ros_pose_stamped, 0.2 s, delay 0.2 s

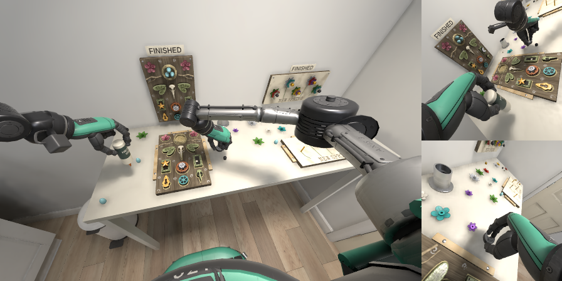R 484 -136 58, -1 0 -100, 6 -100 0, 18, tips 15 30 124, 23 64 126, 7 64 125, -10 41 61, -21 40 55. L 458 198 162, 9 -7 -99, -75 65 -11, 28, tips 15 -25 124, 24 -68 125, 6 -68 125, -10 -43 55, -22 -42 51. Base. Head -12 42. Camera 111 -17 499, 68 -15 -72, -21 -98 1
right_pose: {position: {x: 0.4837, y: -0.1360, z: 0.0580}, orientation: {x: -1.000, y: -0.028, z: 0.003, w: 0.000}}
right_gripper: {position: 0.0182}
right_thumb: {thumb_x: 0.0152, thumb_y: 0.0305, thumb_z: 0.1242}
right_index: {index_x: 0.0235, index_y: 0.0635, index_z: 0.1257}
right_middle: {middle_x: 0.0067, middle_y: 0.0639, middle_z: 0.1255}
right_ring: {ring_x: -0.0096, ring_y: 0.0409, ring_z: 0.0606}
right_little: {little_x: -0.0211, little_y: 0.0401, little_z: 0.0550}
left_pose: {position: {x: 0.4577, y: 0.1985, z: 0.1618}, orientation: {x: -0.417, y: 0.907, z: -0.051, w: 0.024}}
left_gripper: {position: 0.0276}
left_thumb: {thumb_x: 0.0150, thumb_y: -0.0253, thumb_z: 0.1242}
left_index: {index_x: 0.0238, index_y: -0.0676, index_z: 0.1252}
left_middle: {middle_x: 0.0060, middle_y: -0.0684, middle_z: 0.1248}
left_ring: {ring_x: -0.0099, ring_y: -0.0430, ring_z: 0.0555}
left_little: {little_x: -0.0217, little_y: -0.0417, little_z: 0.0510}
base: {forward: 0.0000, left: 0.0000, turn_left: 0.000}
head: {pan: -0.210, tilt: 0.736}

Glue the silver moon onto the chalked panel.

right_pose: {position: {x: 0.4610, y: -0.0530, z: 0.0584}, orientation: {x: -1.000, y: 0.017, z: 0.004, w: -0.001}}
right_gripper: {position: 0.0032}
right_thumb: {thumb_x: 0.0155, thumb_y: 0.0356, thumb_z: 0.1230}
right_index: {index_x: 0.0230, index_y: 0.0611, index_z: 0.1248}
right_middle: {middle_x: 0.0064, middle_y: 0.0611, middle_z: 0.1246}
right_ring: {ring_x: -0.0098, ring_y: 0.0406, ring_z: 0.0607}
right_little: {little_x: -0.0208, little_y: 0.0401, little_z: 0.0551}
left_pose: {position: {x: 0.4574, y: 0.1984, z: 0.1618}, orientation: {x: -0.417, y: 0.907, z: -0.051, w: 0.024}}
left_gripper: {position: 0.0129}
left_thumb: {thumb_x: 0.0159, thumb_y: -0.0344, thumb_z: 0.1221}
left_index: {index_x: 0.0223, index_y: -0.0629, index_z: 0.1243}
left_middle: {middle_x: 0.0060, middle_y: -0.0644, middle_z: 0.1235}
left_ring: {ring_x: -0.0100, ring_y: -0.0432, ring_z: 0.0551}
left_little: {little_x: -0.0211, little_y: -0.0408, little_z: 0.0518}
base: {forward: -0.0001, left: 0.0000, turn_left: 0.000}
head: {pan: -0.210, tilt: 0.734}
